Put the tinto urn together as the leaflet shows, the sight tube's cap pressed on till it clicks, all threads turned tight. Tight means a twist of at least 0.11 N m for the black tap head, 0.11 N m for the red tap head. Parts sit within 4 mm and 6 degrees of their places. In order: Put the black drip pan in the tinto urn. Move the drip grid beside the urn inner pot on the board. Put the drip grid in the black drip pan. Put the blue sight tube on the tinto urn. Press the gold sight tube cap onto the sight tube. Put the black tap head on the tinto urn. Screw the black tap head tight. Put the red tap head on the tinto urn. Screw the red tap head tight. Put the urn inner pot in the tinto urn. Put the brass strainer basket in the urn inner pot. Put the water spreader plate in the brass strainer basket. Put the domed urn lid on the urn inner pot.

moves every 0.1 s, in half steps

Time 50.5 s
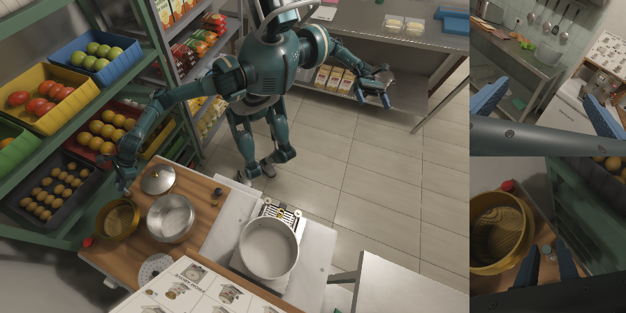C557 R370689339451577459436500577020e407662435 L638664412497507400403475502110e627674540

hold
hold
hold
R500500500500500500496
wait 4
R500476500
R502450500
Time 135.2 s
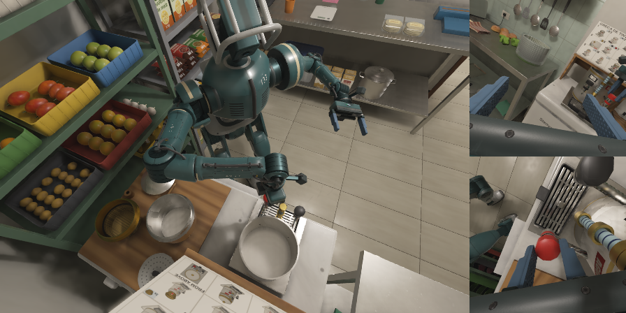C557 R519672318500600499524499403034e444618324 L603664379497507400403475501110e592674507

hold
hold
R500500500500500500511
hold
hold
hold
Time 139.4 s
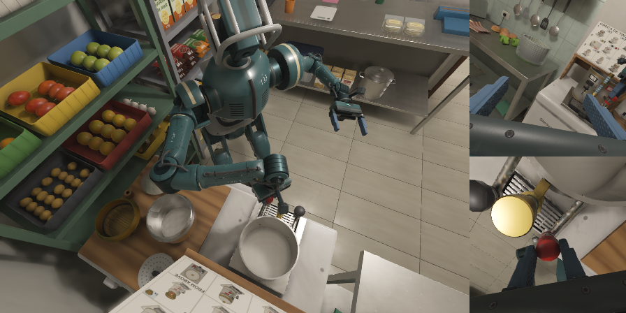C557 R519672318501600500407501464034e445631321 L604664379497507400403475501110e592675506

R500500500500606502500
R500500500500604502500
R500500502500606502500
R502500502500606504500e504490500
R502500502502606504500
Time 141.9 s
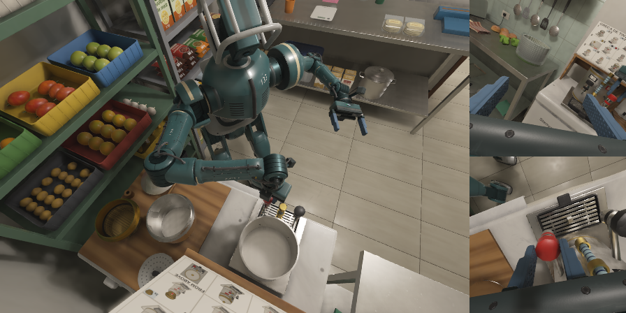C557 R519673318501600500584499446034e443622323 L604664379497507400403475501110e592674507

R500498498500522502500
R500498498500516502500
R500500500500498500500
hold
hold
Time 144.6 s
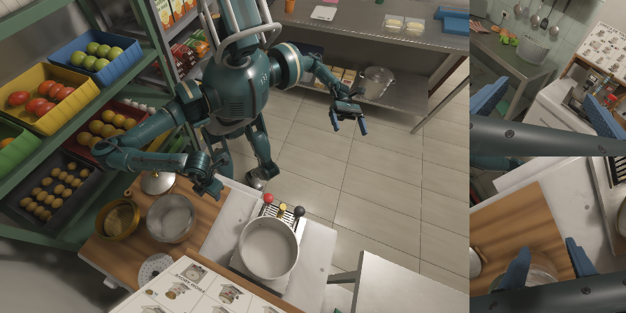C557 R467676324502600500580499440052e394631342 L603664379497507400403475501110e592674507

R492504499
hold
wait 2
B501503500
B502508500
B503515500
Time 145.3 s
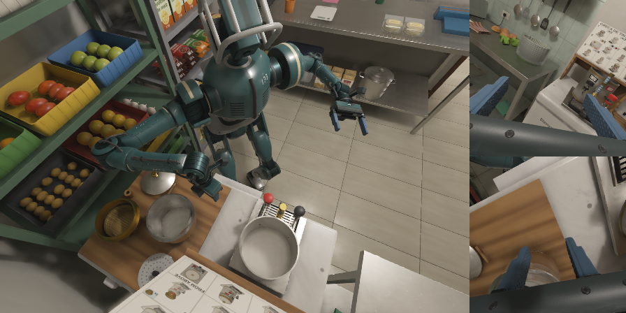C557 R467677324502600500580499440052e395632343 L605664379497507400403475501110e593674507

B504521500
B506526500
B507529500
B507532500
B507535499
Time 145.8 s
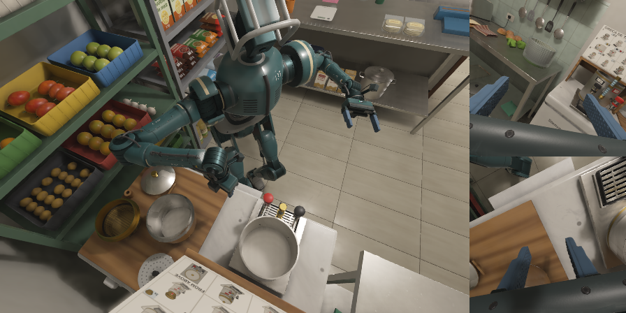C557 R481677328502600500580499440052e408632347 L619664383497507400403475501110e607674511

B508536499
B508536500
B508535500
B507533500
B507531500
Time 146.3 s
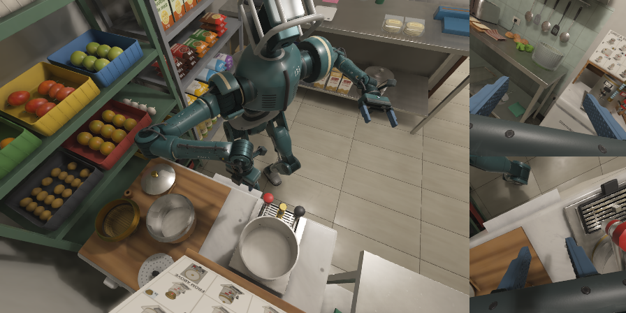C557 R500677334502600500580499440052e427632353 L637664388497507400403475501110e626674516

B506526500
B505521500
B503516500
B502511500
hold
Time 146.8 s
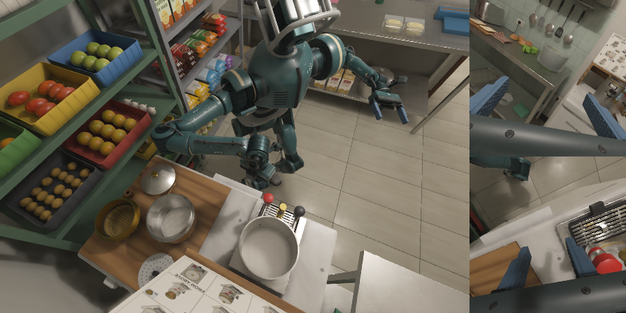C557 R510677336501600500580499440052e437632356 L647664391497507400403475501110e636674519

hold
hold
hold
hold
hold
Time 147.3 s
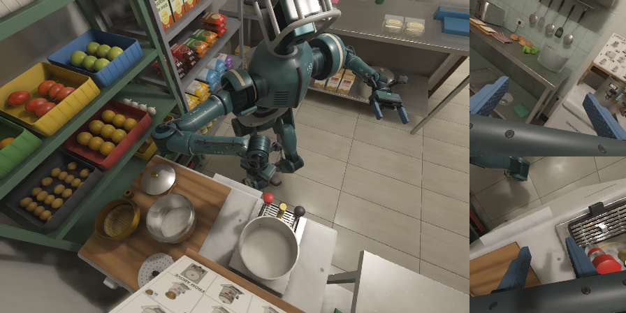C557 R510677337502600500580499440052e437632356 L648664391497507400403475501110e636674519

hold
R484496497500480500500
R466492496500458500500
R448486493500434500500
R436484492500418500500
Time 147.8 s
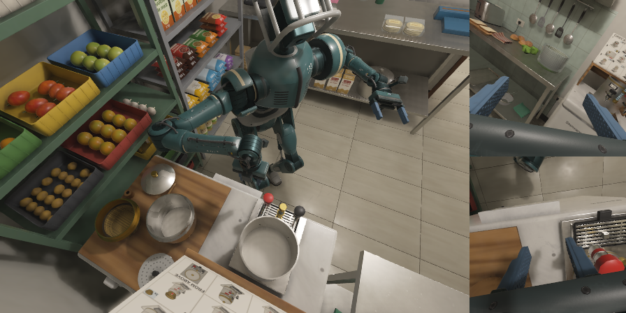C557 R504675336501600501593499464052e433634360 L648664391497507400403475501110e636674519

R431482489500410500500
R427484489500406500500
R427484489500406502500
R425486489500406502484
R421486489502406504500
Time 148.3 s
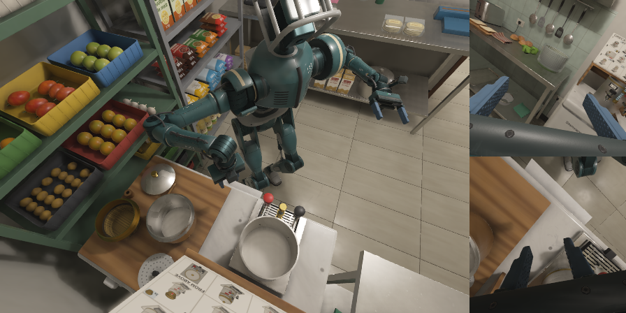C557 R482671333500600501585500553043e424638372 L648664391497507400403475501110e636674519

R421488489503410508500
R427492489503422512500
R437494490505436514500
R440496492505442516500
R429498489505432520500e488492525 Le500500500
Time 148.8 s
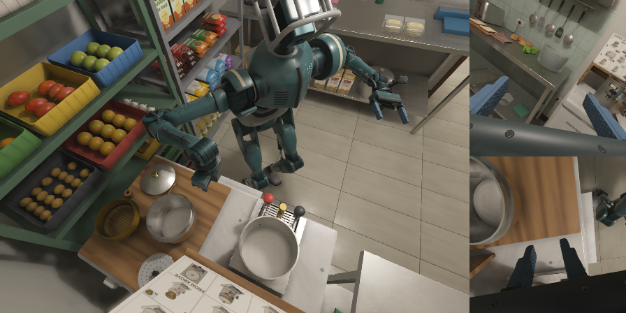C557 R464669330487599500535504594036e421640379 L648664391497507400403475501110e636674519

R411498486505418522500e483488539
R397502483506412524500e480482555 Le500498500
R391506481506410524500e479468571
R387510476496416532500e480460585
R386510472483422537500
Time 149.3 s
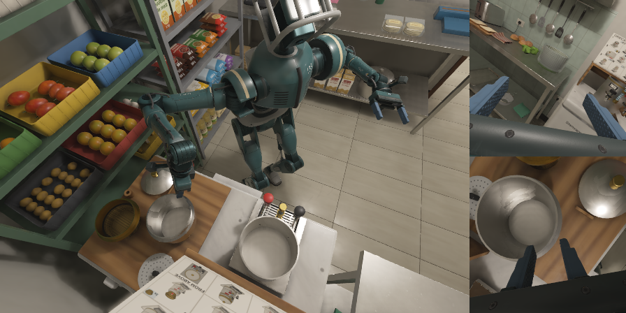C557 R439670326469594487466502594036e416634395 L648664391497507400403475501110e636674519

R390514473475430538500
R397516475476436534500
R419514479480448527500
R443510484485464519500e502506558
R470508492491480511500
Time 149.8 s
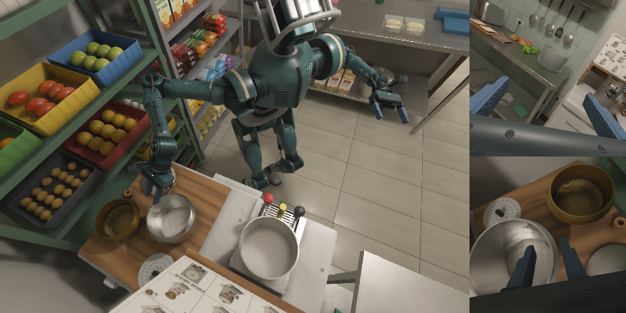C557 R413673320460577451423500564036e415630418 L648664391497507400403475501110e636674519

R490504497
hold
hold
R498520494498500498500
R499542492
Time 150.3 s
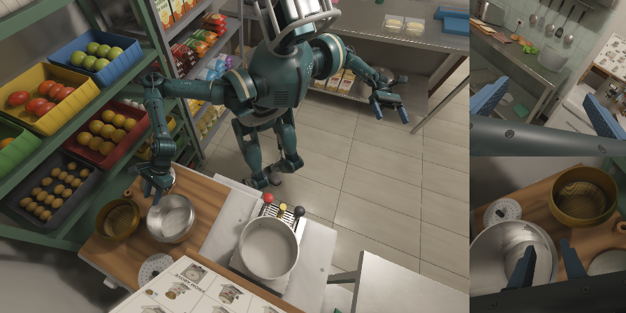C557 R413676319460577450422500562036e415631419 L648664391497507400403475501110e636674519

R498548494
R500542498
R500524500
hold
R500500500
R500500500500500500464
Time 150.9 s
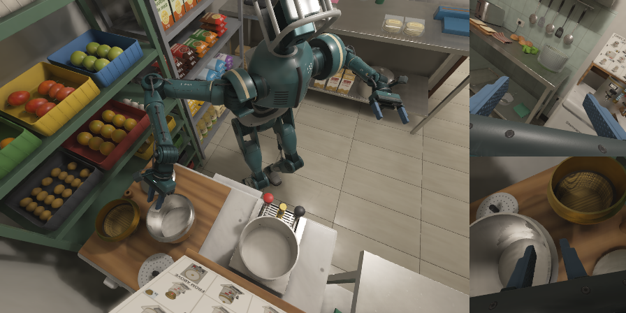C557 R413683318460577450422500562036e415631418 L648664391497507400403475501110e636674519

hold
hold
hold
hold
hold
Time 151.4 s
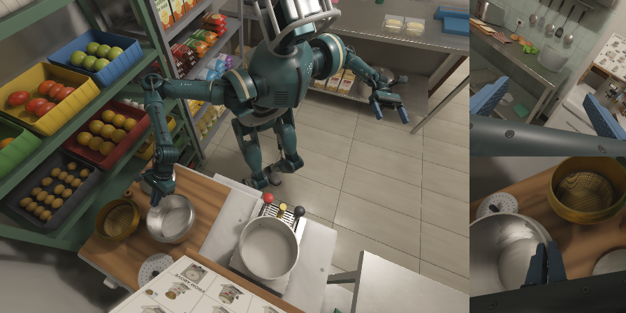C557 R413684318460577450422500562005e415631418 L648664391497507400403475501110e636674519

hold
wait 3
R498500498
hold
hold
hold
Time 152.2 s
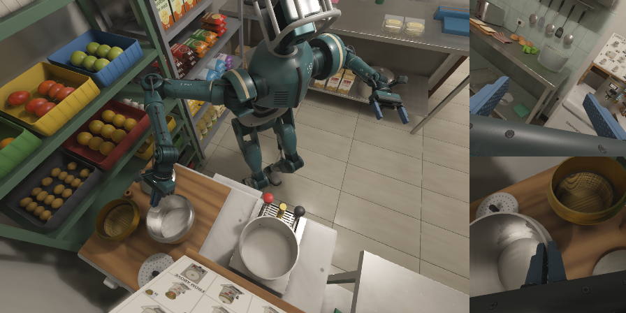C557 R413684318460577450422500562004e415631418 L648664391497507400403475501110e636674519

R502474498e500506500
R508448497500498500500e500500504
R531422488498494498500e498498496
R553406484496490498500e499498482
R566402478496486498500e498504470
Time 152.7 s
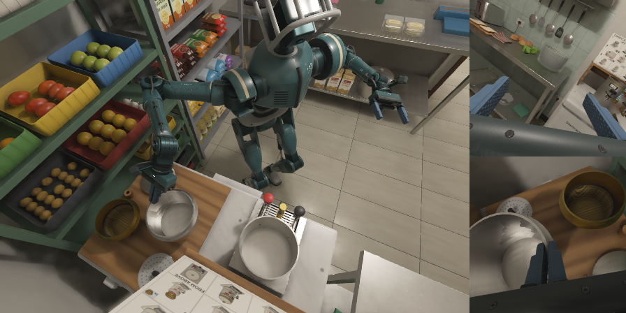C557 R420667316463577448418500558005e414631415 L648664391497507400403475501110e636674519

R568404476496484498500
R566404474496486498500
R568404474496486498500
R572406473496484498500
R572410473496484498500
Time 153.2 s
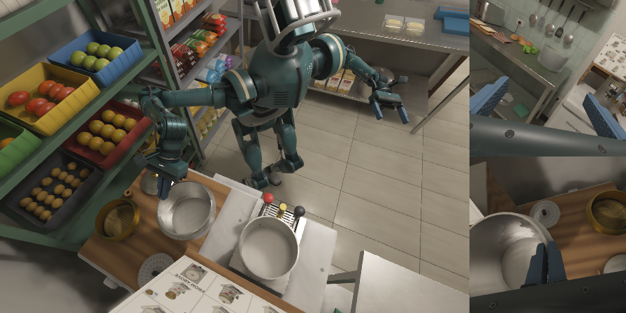C557 R438642309472577443411500545005e415631400 L648664391497507400403475501110e636674519

R576414467496484498500e523518395
R581420463496484496500e538524378
R587428458496484496500e555526369
R591440452496484496500e571520374
R596460446498484496500e573510395
